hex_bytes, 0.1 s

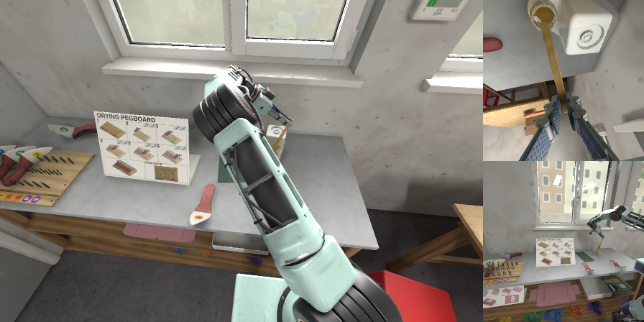R 185 496 647, 76 64 3, -3 -1 100, 13. Base. Head 6 49. Camera 764, 0 75 66, 100 0 0

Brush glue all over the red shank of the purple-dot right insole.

87380084E800800800EEF800800800800800
